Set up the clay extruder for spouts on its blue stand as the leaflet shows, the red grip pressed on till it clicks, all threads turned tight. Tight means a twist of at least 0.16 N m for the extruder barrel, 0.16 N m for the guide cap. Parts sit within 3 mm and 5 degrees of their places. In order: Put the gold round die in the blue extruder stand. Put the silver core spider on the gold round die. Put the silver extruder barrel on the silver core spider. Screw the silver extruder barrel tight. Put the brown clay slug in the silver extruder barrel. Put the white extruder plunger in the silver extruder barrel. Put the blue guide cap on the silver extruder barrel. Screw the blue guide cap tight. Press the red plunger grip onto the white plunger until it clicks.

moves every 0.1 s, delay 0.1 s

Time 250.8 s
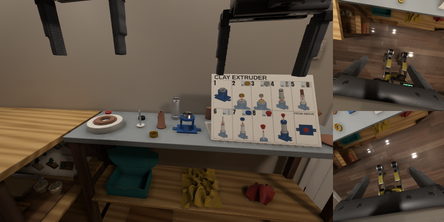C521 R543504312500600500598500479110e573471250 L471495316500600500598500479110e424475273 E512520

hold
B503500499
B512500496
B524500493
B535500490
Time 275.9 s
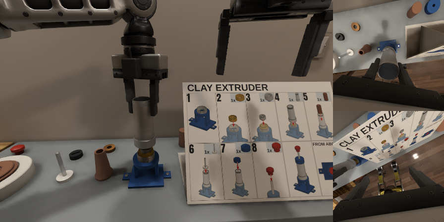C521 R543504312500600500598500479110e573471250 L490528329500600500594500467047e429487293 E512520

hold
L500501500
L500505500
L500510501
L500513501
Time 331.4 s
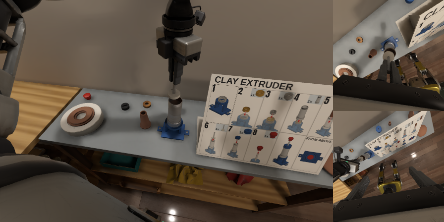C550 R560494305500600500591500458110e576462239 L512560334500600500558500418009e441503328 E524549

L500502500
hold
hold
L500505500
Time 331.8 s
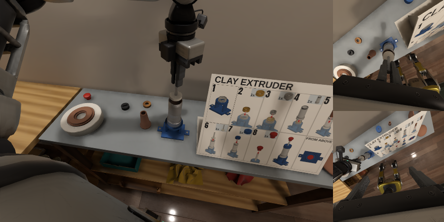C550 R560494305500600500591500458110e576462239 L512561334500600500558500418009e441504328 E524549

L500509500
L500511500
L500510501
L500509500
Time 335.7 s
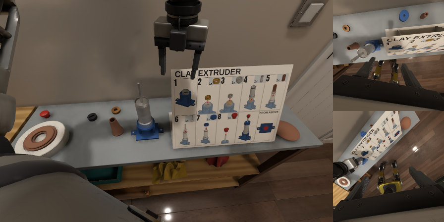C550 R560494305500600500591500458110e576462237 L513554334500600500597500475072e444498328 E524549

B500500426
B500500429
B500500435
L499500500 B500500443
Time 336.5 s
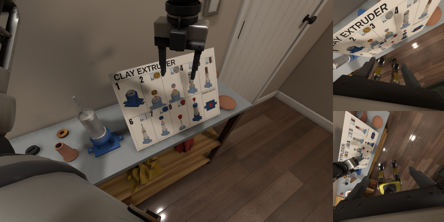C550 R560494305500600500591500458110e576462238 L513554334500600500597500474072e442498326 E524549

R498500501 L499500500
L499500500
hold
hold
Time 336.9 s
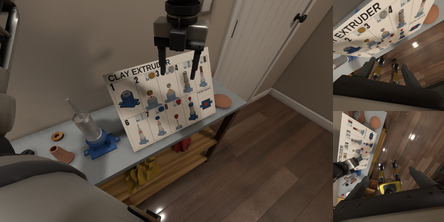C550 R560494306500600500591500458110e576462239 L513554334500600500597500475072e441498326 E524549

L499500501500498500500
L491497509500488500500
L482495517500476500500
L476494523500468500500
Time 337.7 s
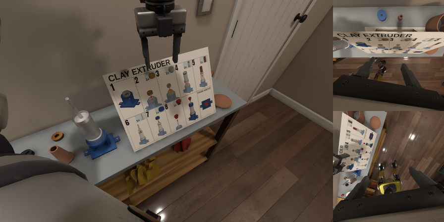C550 R560494306500600500591500458110e576462239 L498550348500600500592500540072e430498323 E524549

L469497532501463500500e488502496
L468499534500463500500e490503497
L468502535500463500500
L470510533500467500500
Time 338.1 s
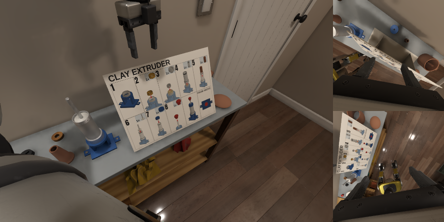C550 R560494306500600500591500458110e576462239 L485549363501600500555500583072e425500321 E524549

L473519529500472501500
L480529521501480501500
L487538513501487500500
L494543506e497512503
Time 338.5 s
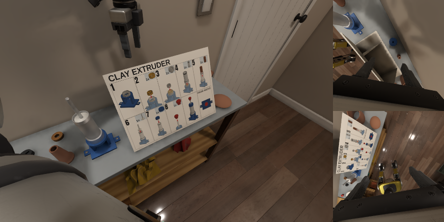C550 R560494306500600500591500458110e576462239 L474559374500600500521500598072e423506323 E524549

L498545502
L499544501
L499544501
L499543501500501500500e500521505
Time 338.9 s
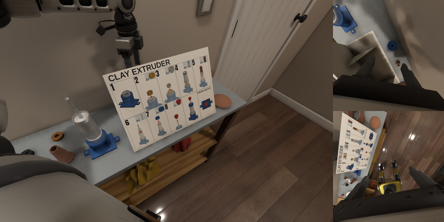C550 R560494306500600500591500458110e576462239 L473578375500600500518500598072e423512325 E524549

L500542500500503500500e501522505
L500540501500506500500
L499539502500511500500
L498534503500519500500
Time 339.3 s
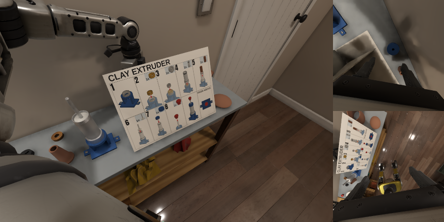C550 R560494306500600500591500458110e576462239 L473597376500600500525500597072e425521327 E524549

L497530504501527500500
L497526506501533500500
L497523506500534500500e506512503
L498520505500527500500e507508503
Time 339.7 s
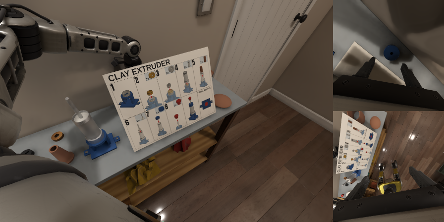C550 R560494306500600500591500458110e576462239 L472610378500600500562500578072e427527329 E524549

L498518503500519500500
L499511501500510500500
hold
hold
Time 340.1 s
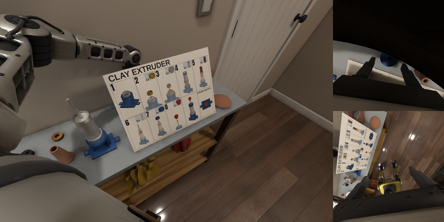C550 R560494306500600500591500458110e576462239 L471616379500600500579500561072e429529329 E524549

L499506502
L498512503
L498514503
L498512503
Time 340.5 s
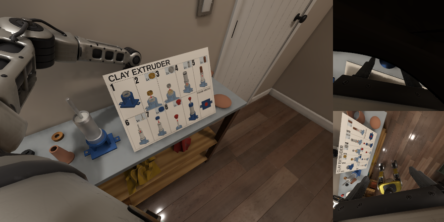C550 R560494306500600500591500458110e576462239 L471619380500600500579500561072e430532330 E524549

L499509502
L500507501
hold
hold
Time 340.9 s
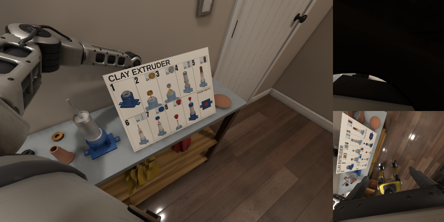C550 R560494306500600500591500458110e576462239 L470623380500600500579500561072e431534330 E524549

L500500500500500500460
L499500500500500500460
L500500500500500500460
L500500500500500500490
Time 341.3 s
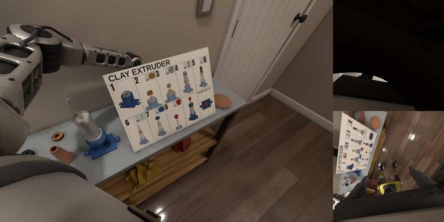C550 R560494306500600500591500458110e576462239 L470623380500600500579500561056e431534330 E524549

L500500500500500500490
L500500500500500500490
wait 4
L501490498500499500500
L502478496500497500500
L504470495500491499500
L504468494500484500500e492480496
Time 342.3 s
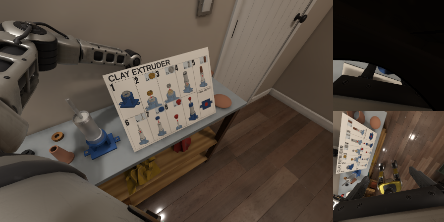C550 R560494306500600500591500458110e576462239 L471617379500600500577500564056e428530329 E524549

L503472494500474500500e493483497
L503475494499467500500e495485497
L503473495499467500500
L503468496500471500500
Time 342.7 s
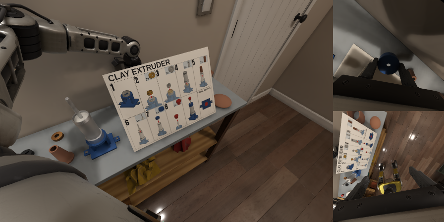C550 R560494306500600500591500458110e576462239 L472604377500600500545500589056e426522328 E524549

L502463497500479500500
L501460498500488500500
L500459499500495500500
L500458500500498500500e498483496
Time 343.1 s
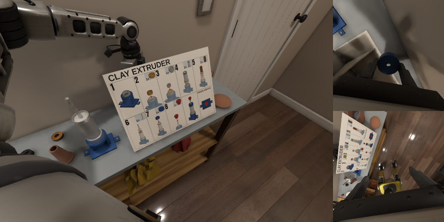C550 R560494306500600500591500458110e576462239 L473590376500600501520499598056e423517326 E524549

L500457500e500481496
L501456499
L501455499499499500500
L501455499
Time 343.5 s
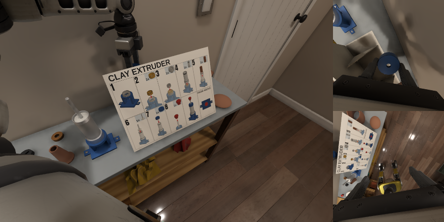C550 R560494306500600500591500458110e576462239 L473569375500600501518499598056e422509324 E524549

L502455496500501500500
L505456491
L510464483500502501500e502483494
L515475474500504501500
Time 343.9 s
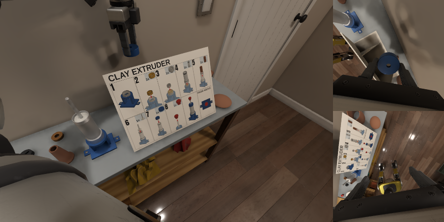C550 R560494306500600500591500458110e576462239 L475550372501600500519499598056e423502322 E524549

L520488464500505500500
L524499457500506500500
L527507453499506500500
L527511453499506500500e501495498
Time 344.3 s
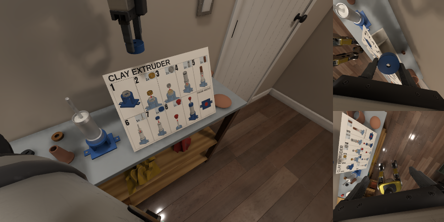C550 R560494306500600500591500458110e576462239 L484546356500600501527499596056e422500320 E524549

L525512457499505499500
L521511463499504499500
L516510472
L511507481500502500500
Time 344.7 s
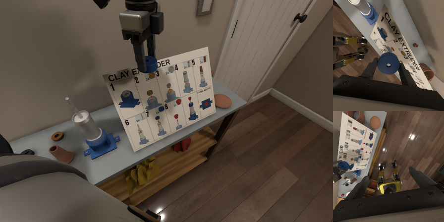C550 R560494306500600500591500458110e576462239 L493551338500600500533500594056e424498320 E524549

L506504491
L502501497
hold
hold
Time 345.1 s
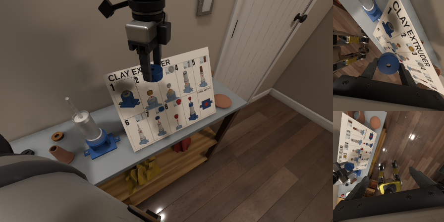C550 R560494306500600500591500458110e576462239 L496552335500600500535500594056e425498320 E524549

B500500501
B500500508
B500500520
B500500534
L498500500 B500500547
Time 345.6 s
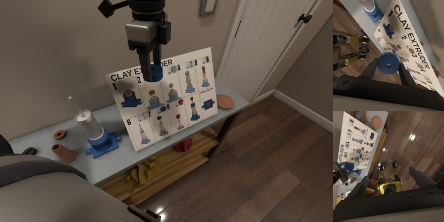C550 R560494306500600500591500458110e575462240 L495552335500600500535500594056e423498319 E524549

R498500501 B500500557
B500500565
B500500570
B500500573
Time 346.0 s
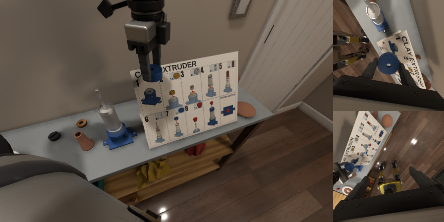C550 R559494306500600500591500458110e575462242 L495552335500600500535500594056e422498318 E524549

B500500572
B500500569
B500500562
B500500553
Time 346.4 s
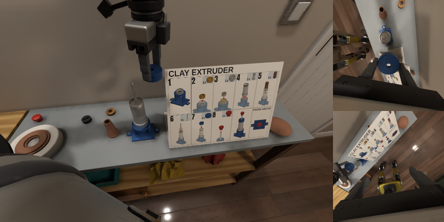C550 R559494306500600500591500458110e575462241 L495552335500600500535500594056e422498319 E524549

B500500542
R501500499 B500500529
B500500514
R502500499 L502500500
